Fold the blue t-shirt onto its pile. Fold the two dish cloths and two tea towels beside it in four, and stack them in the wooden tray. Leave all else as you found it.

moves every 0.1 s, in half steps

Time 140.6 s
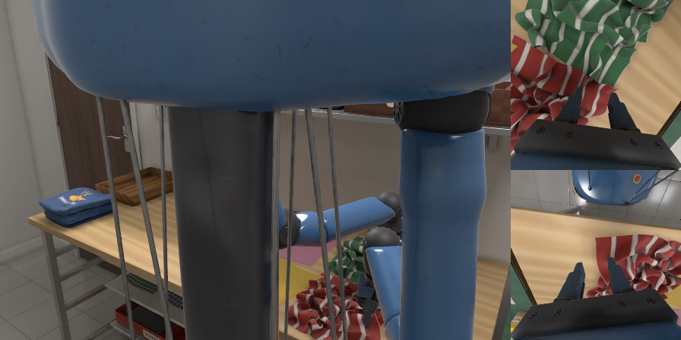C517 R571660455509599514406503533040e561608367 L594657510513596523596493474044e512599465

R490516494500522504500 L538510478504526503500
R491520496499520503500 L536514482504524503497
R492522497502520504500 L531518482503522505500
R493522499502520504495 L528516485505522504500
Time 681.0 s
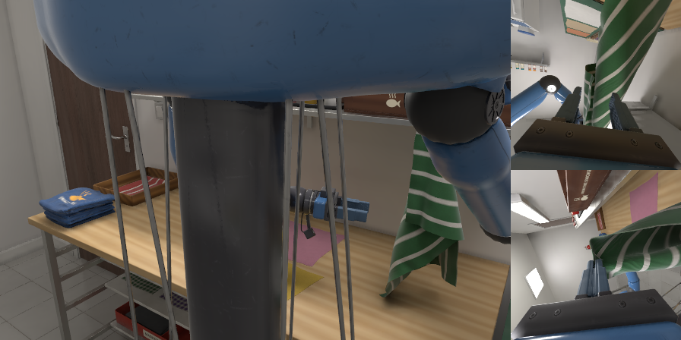C517 R610531494429531563523595479002e617579429 L572606499594507467533500594052e476608449

hold
hold
hold
hold
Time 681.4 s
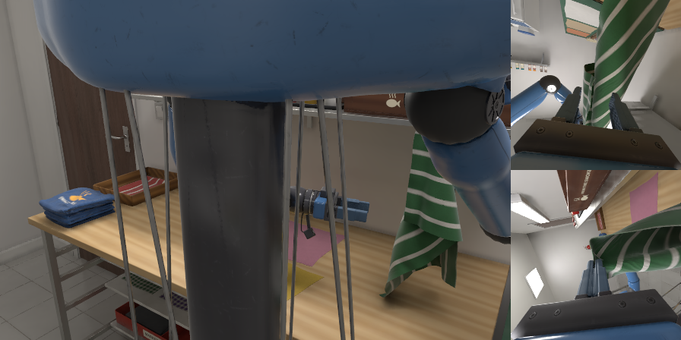C517 R610531494429531563523595479002e617579429 L572606499594507467533500594052e476608449

hold
hold
hold
hold
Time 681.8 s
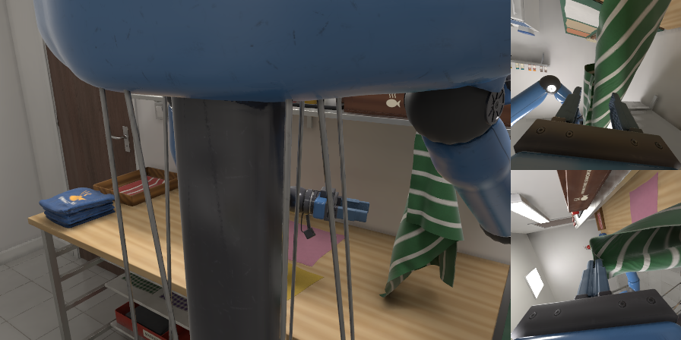C517 R610531494429531563523595479002e617579429 L572606499594507467533500594052e476608449

hold
hold
hold
hold
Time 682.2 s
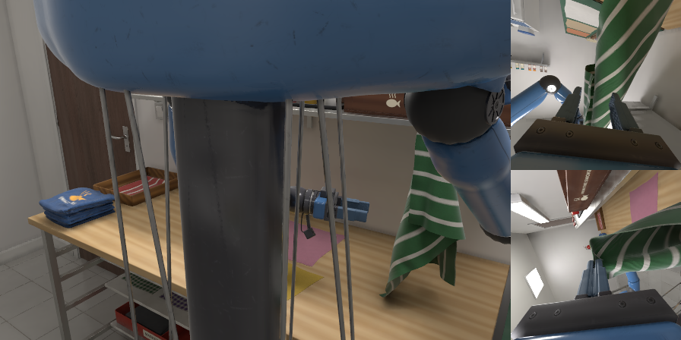C517 R610531494429531563523595479002e617579429 L572606499594507467533500594052e476608449

hold
hold
hold
hold
hold
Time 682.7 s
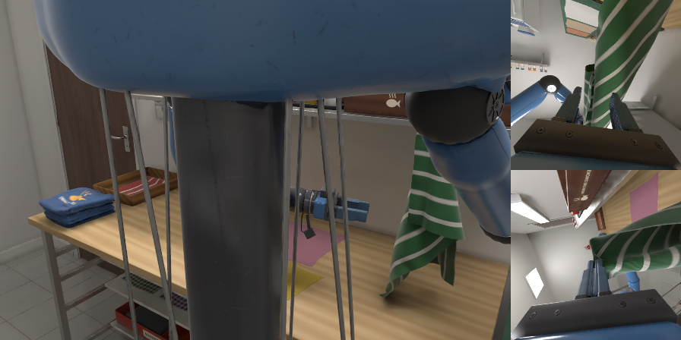C517 R610531494429531563523595479002e617579429 L572606499594507467533500594052e476608449

hold
hold
hold
hold
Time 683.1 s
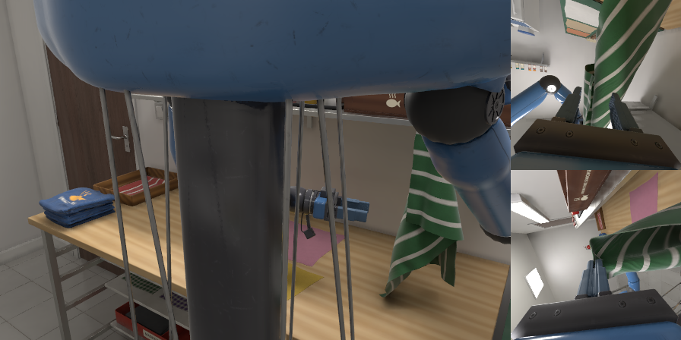C517 R610531494429531563523595479002e617579429 L572606499594507467533500594052e476608449

hold
hold
hold
L503500496
